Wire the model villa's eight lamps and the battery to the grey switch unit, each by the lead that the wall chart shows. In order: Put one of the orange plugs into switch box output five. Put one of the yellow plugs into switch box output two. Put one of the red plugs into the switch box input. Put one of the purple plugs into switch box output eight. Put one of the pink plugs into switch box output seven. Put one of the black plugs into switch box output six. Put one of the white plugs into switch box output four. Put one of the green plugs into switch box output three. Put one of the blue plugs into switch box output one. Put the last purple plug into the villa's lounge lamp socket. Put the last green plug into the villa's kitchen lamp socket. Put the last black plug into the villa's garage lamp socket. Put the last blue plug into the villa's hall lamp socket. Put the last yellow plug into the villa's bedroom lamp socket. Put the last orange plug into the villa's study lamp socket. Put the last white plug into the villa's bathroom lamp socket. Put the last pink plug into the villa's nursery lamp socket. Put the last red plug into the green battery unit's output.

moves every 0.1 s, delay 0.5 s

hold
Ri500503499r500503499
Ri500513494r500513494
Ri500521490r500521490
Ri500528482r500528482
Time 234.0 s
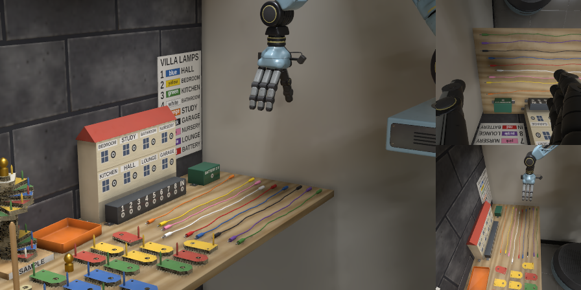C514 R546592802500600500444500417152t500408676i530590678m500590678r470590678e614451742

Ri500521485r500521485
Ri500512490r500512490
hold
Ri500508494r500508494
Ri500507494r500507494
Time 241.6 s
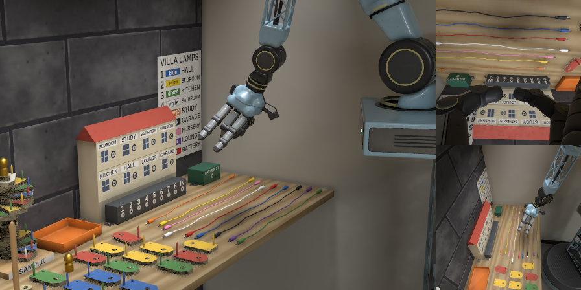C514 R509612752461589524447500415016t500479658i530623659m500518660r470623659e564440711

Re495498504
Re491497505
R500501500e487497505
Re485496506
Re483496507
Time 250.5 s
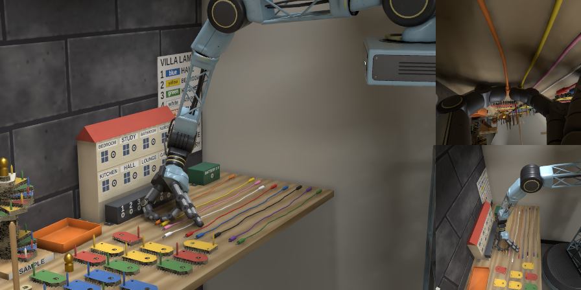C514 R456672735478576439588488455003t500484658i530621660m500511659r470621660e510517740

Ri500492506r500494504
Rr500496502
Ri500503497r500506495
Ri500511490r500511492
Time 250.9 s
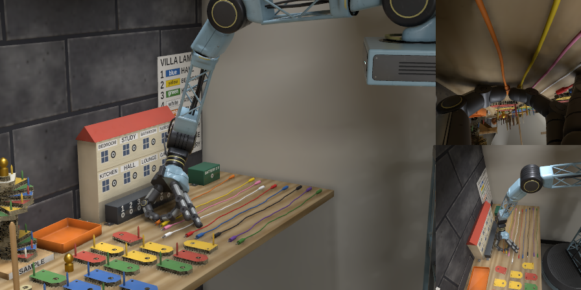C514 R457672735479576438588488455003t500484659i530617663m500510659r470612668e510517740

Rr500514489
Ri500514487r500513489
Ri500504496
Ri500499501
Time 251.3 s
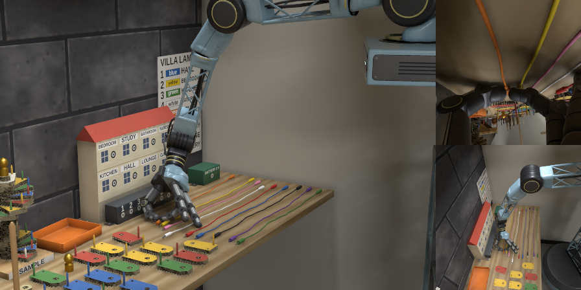C514 R457672735479576438588487455003t500484659i530617664m500510659r470608670e510517740

Ri500496504r500503498
hold
hold
hold
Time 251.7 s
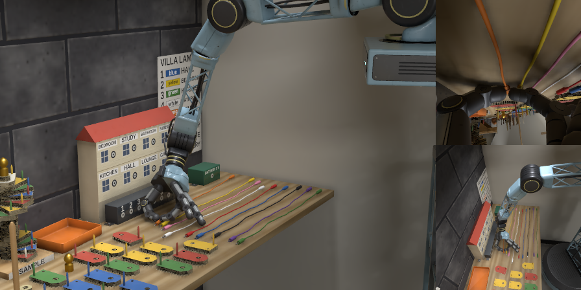C514 R457672735478576439588488455003t500484659i530630652m500510659r470623658e510517740

R501495502e502495505
R503487506500502500500
R505479512500511500500
R508475516500521500500
R509479517499529500500
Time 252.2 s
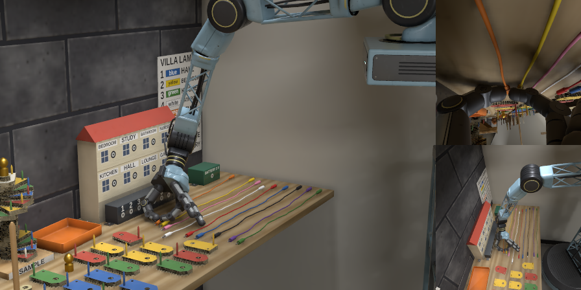C514 R457672735478576439588489454003t500484659i530626655m500510659r470627655e510517740

R508486517499532499500
R508494515499532499500
R506496514500531500500
R507498512500529500500e524490530
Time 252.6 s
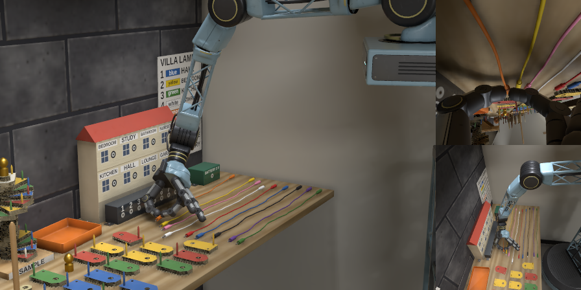C514 R458666738472576441584489446002t500484659i530626656m500510659r470626655e513507745

R506498511500526500500e520493524
R505499510499524500500
R504500510499524500500
R504502509500525500500e481497476
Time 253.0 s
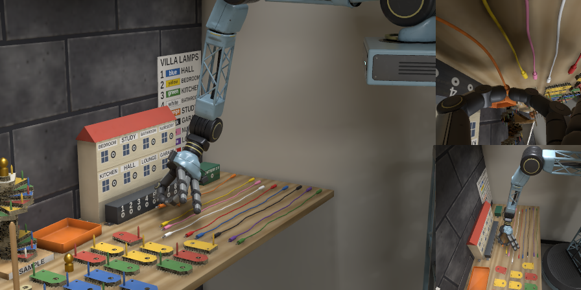C514 R460661745451576458553487416002t500484659i530626656m500510659r470626655e521497756

R504503510500526500500e469497459
R503505512501528500500e462500446
R503506514501530500500e467505450
R502509515501531500500
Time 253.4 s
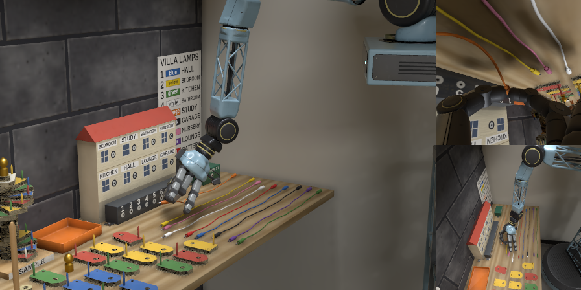C514 R462661750438576480515486402002t500484659i530626656m500510659r470626655e526494762

R498511517501530500500
R493513515501523500500
R489511512501513500500
R491507507
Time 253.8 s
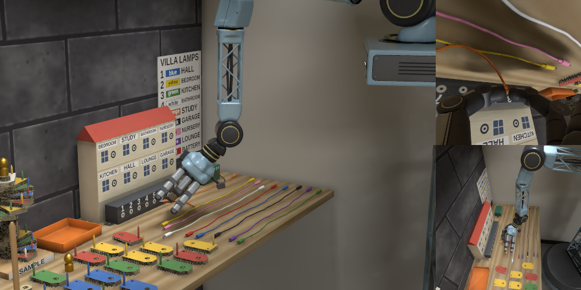C514 R464662755435576500483486403002t500484659i530626656m500510659r470626655e514494746

R494502503
hold
hold
R500500500
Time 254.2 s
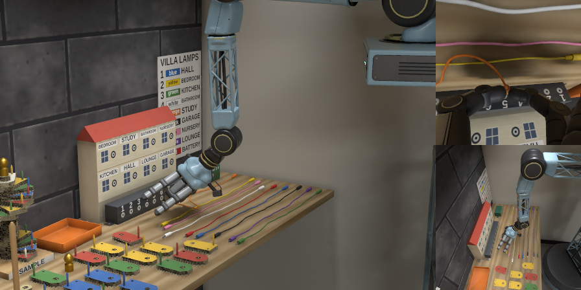C514 R463667762440576523450486415002t500484659i530626656m500510659r470626655e509499738

hold
hold
R500500500
R499500501500502500500
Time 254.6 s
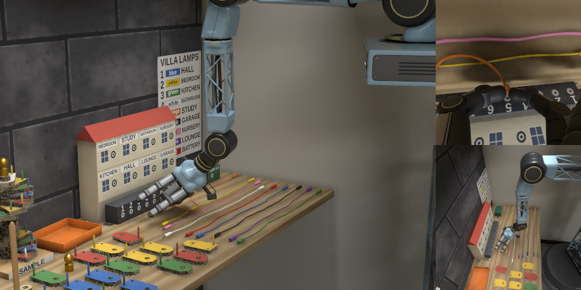C514 R461668763440576524448486416002t500484659i530626656m500510659r470626655e509500737

R496499503500505500500
R493498505500507500500
R492497505500508500500
R493498505500507500500
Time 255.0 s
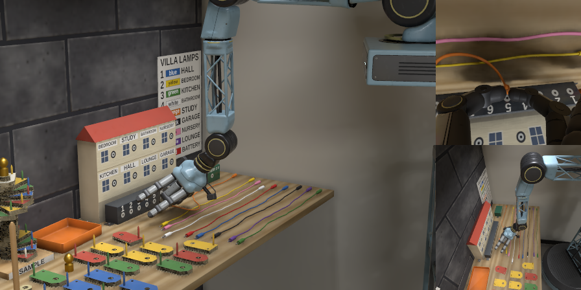C514 R461668763440576524448486416002t500484659i530626656m500510659r470626655e509500737

R494499504
R495499503501502500500
R495499502
R495499501
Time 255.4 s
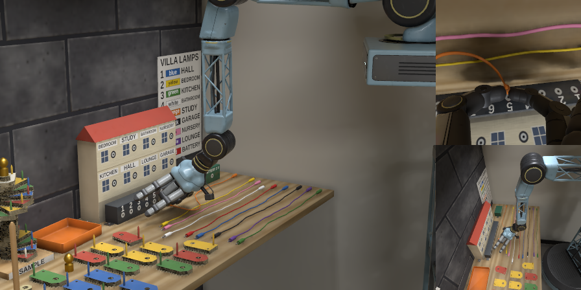C514 R459667764442576528442486420002t500484659i530626656m500510659r470626655e507500734

hold
hold
hold
R496499501
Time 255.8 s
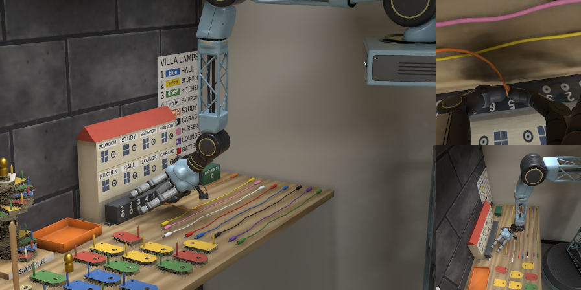C514 R457667766443576532438486423002t500484659i530626656m500510659r470626655e506500732

R494499502
R492499503
R491499504
R491499504
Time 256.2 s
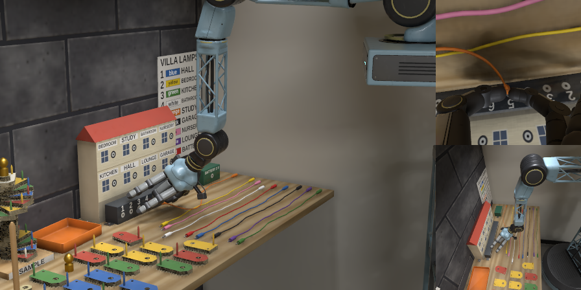C514 R456667766443576532438486423002t500484659i530626656m500510659r470626655e506500731

R490499505
hold
R492499504
hold
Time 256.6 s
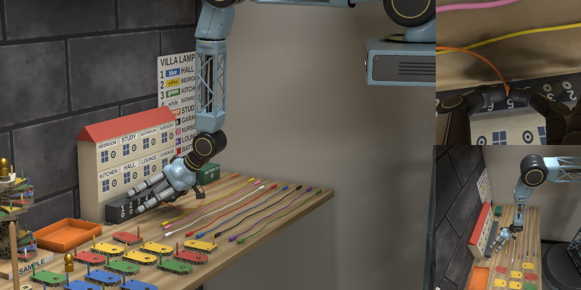C514 R455667767444576532438486423002t500484659i530626656m500510659r470626655e506500731

hold
R498499501t500510494m500487493
R500499499t500499500m500499500
R501500499m500501500e502499504
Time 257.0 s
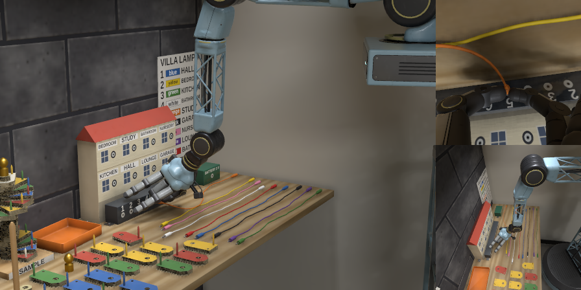C514 R453667767444576532438486423002t500484659i530626656m500510658r470626655e506500731

R501499499
R505494497t500499500
R509487494500498500500t500498500m500502500
R515479487500491500500t500495499m500505500
R519475483500483500500t500495499i500499501m500507501r500499501
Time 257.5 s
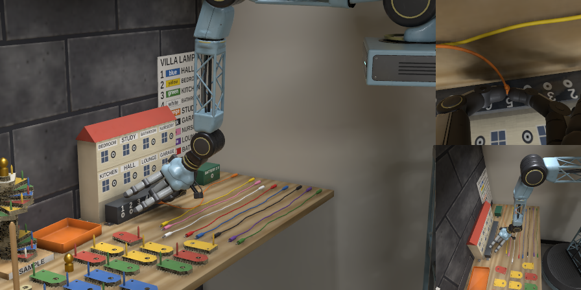C514 R453667767443576532438486423003t500483659i530626656m500510659r470626655e506500731

R516481483500476500500t500497499
R510490484500471500500m500504501
R506496486500469500500m500502501r500499501
R504498487499468500500e522498537
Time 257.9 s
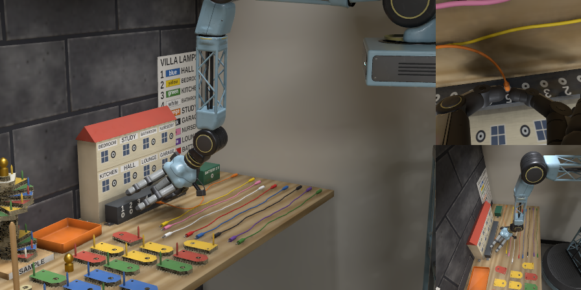C514 R457662764442576530442487420007t500482659i530626656m500512659r470626655e507495733

R504498488499469500500
R503499489499469500500
R503500489500469500500e503505506
R503501488500468500500e487510483
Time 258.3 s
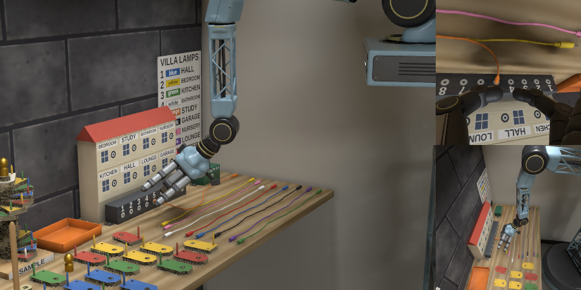C514 R461657757435576508474488404016t500479658i530625656m500518660r470625656e513489742

R503502485500465500500e482513475
R503503484500464500500e486517481
R503503487500464500500e490519487
R503503487500465500500
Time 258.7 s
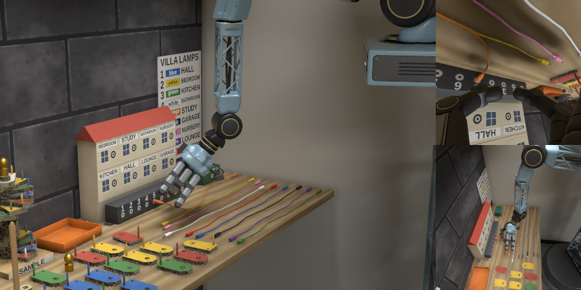C514 R463656752439576478521488403016t500479658i530625657m500518660r470625657e518489751

R501504487500468500500
R501504489500475500500
R500502493500484500500
R501501497500492500500
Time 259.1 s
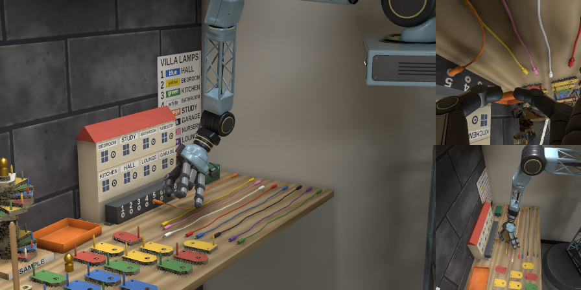C514 R465657746453576455559489420016t500479658i530625657m500518660r470625657e512495742

hold
R500500499
hold
hold
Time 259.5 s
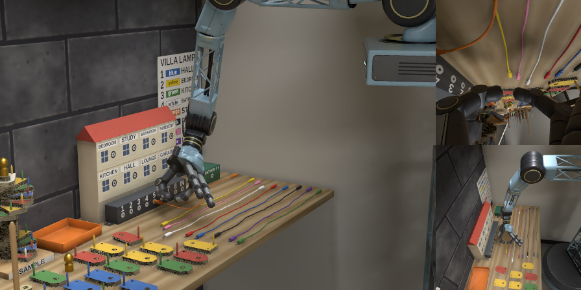C514 R465658741472576442583489446016t500479658i530625657m500518660r470625657e509501737

R498504497500499500500
R497508494500498500500
R495515488500496500500
R493519484500495500500
R492523482500495500500
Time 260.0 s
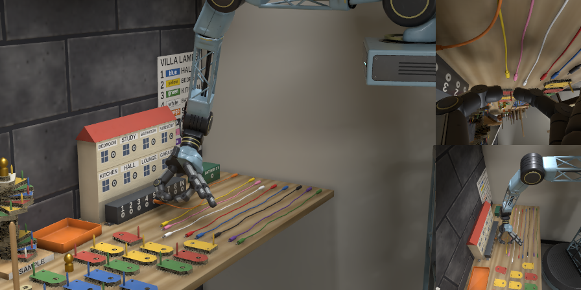C514 R466658741474576441585489448016t500479658i530625657m500518660r470625657e508502737

R492523484500496500500
R496519489
R498514494
R499507499
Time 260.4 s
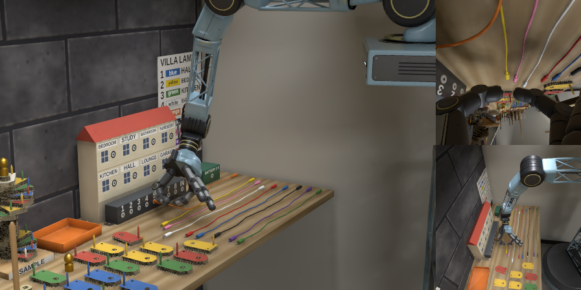C514 R464662738476576440587489452016t500479658i530625657m500518660r470625657e507507734

hold
hold
hold
Rt500504500m500497500
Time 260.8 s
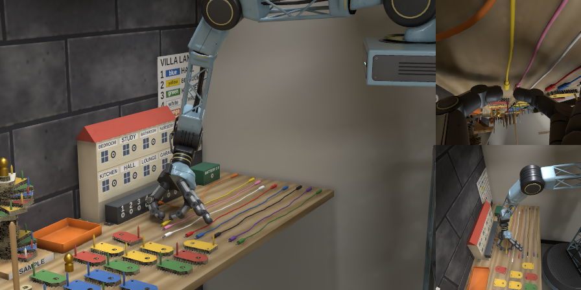C514 R462671732480576438589488456016t500479658i530625657m500518660r470625657e506515732

R500501500t500506500m500495500
hold
Rt500505500m500495500
Rt500504500m500495500
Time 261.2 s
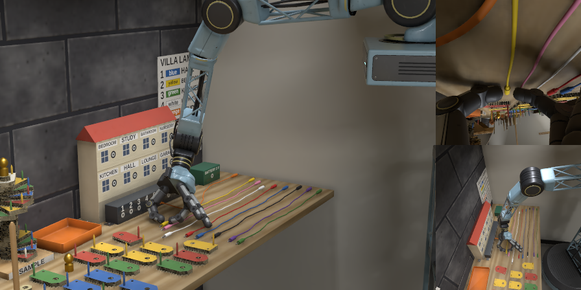C514 R462672732479576439589489456016t500479658i530625657m500518660r470625657e506516732

Rm500495500
Rt500499500m500499500
Rt500505496i500496503m500490494r500498502
Rt500511492i500493506m500481487r500494505
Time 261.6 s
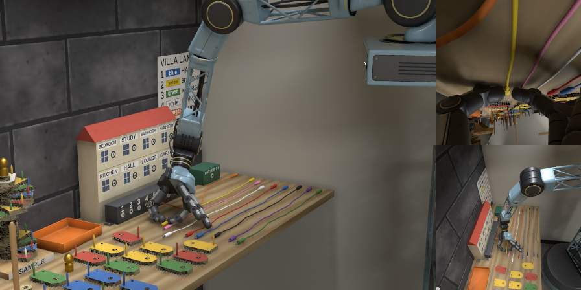C514 R462672732479576439589489456007t500484658i530625657m500514660r470625657e506516732

Rt500517489i500493506m500474481r500491508
Rt500515490i500492506m500476483r500491507
Rt500517489i500492506m500474482r500492506
Rt500518488i500492506m500472481r500492506
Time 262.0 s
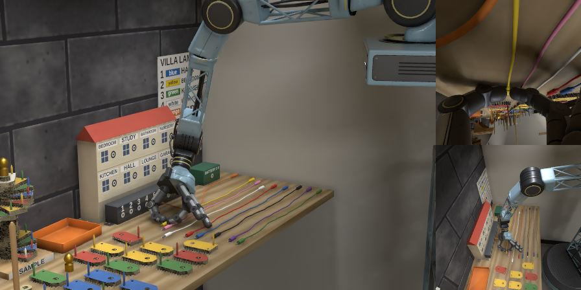C514 R462672732479576439589489456003t500485659i530625657m500512661r470625657e506516732

Ri500492506r500492505
Rm500472480r500492505
hold
Rt500519487i500492506r500493504
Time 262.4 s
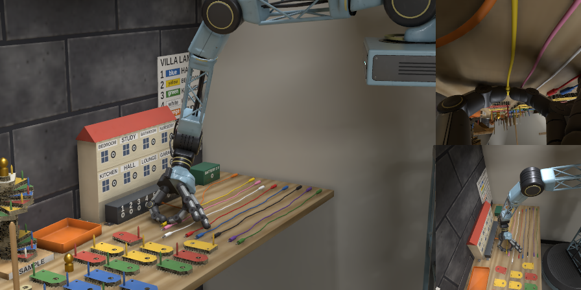C514 R462672732479576439589488456003t500485659i530619661m500511660r470616664e506516732

Ri500512490r500514490
Ri500514487
hold
Ri500508492r500513490
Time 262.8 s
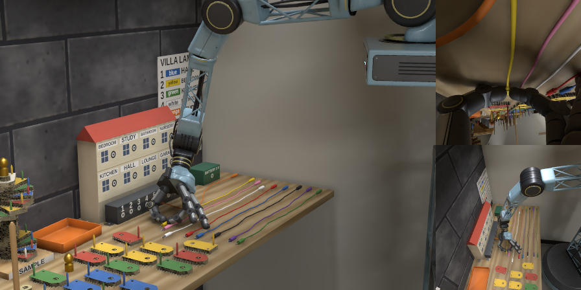C514 R462672732480576438589487456003t500485659i530617663m500511661r470606671e506516731

Ri500500501
Ri500497504
Ri500495505
hold
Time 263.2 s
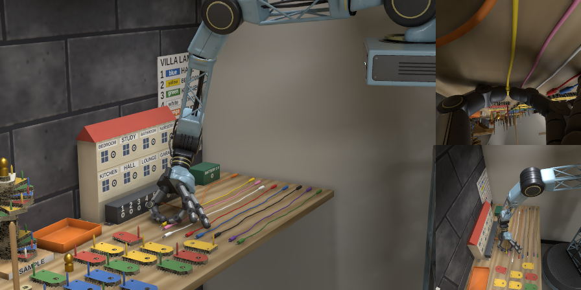C514 R462672732480576439589488456003t500485659i530627655m500511661r470616664e506516731

hold
hold
R501494502
R502487504500502500500
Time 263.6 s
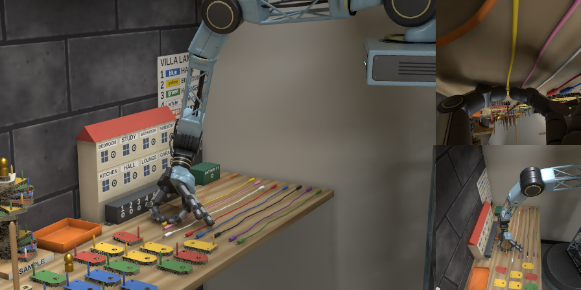C514 R462672732479576439589489456003t500485659i530629653m500511661r470625656e506516732

R501480507499511499500
R498478507499521499500
R494483505499529498500
R491489502498533498500
R488493500498535499500
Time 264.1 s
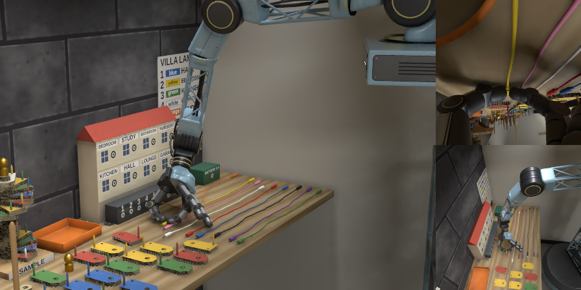C514 R462671732479576439589489455003t500485659i530626655m500511661r470626656e506513732

R486494501498535499500
R486494501498533499500e508482512
R486494500498531499500e506487509
R488494500498530500500
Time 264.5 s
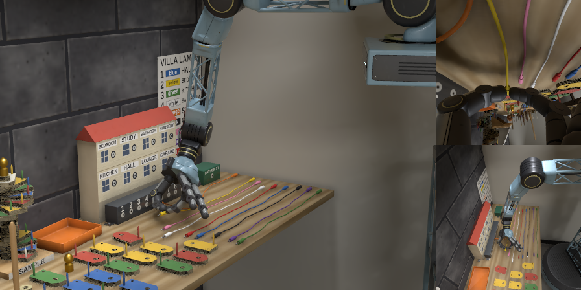C514 R460663735463576447571486431003t500485659i530627655m500511661r470626655e508502736

R489495500499529500500
R490496499499528500500
R492499498499528500500
R494502499499528500500
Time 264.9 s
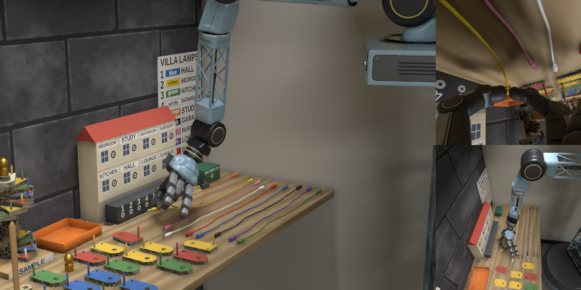C514 R454661735443575467531483407002t500485659i530627655m500511661r470626655e511495741

R494506500499529501500
R492510501499529501500
R491515503500523501500
R488518506501513501500
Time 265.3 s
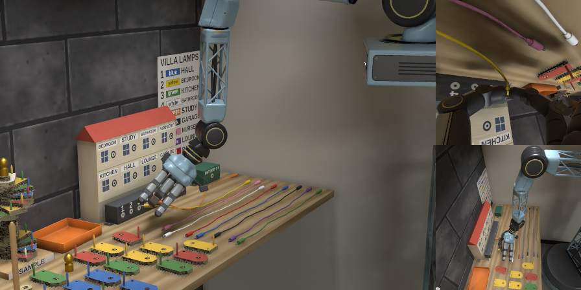C514 R450659736435575490492480402002t500485659i530627655m500511661r470626655e508492733

R490515506501506501500
R494508503
hold
hold
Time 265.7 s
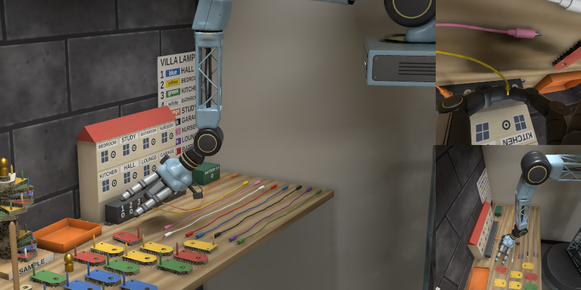C514 R447662737436575513455477414002t500485659i530627655m500511661r470626655e502496720

hold
R497501504
R494501507
R493501507e502503507
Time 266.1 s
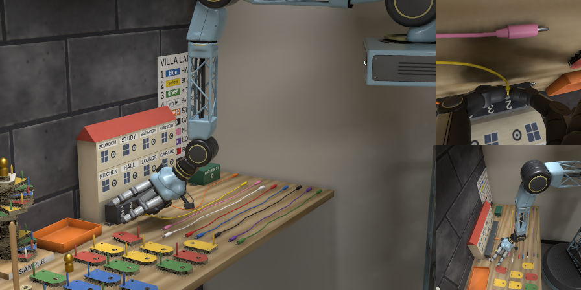C514 R444667738436575519448477417002t500485659i530627655m500511661r470626655e501500718

R494500505
R495499503
R495499502
hold
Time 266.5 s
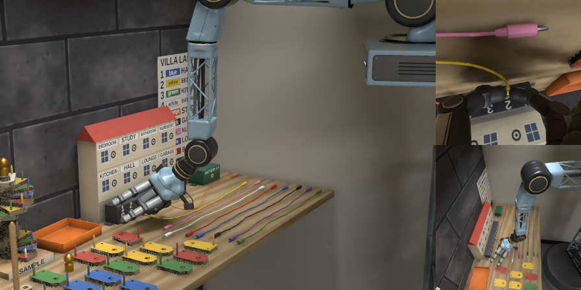C514 R443667739436574519449477417002t500485659i530627655m500511661r470626655e501501718

hold
hold
R496499502
R493499503
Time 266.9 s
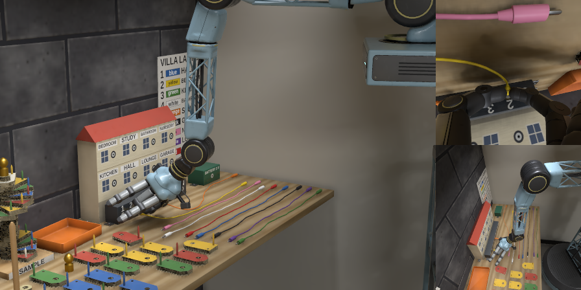C514 R441667741436575519449477417002t500485659i530627655m500511661r470626655e502501720

R492499504
R492499504
R491499505
R490499506
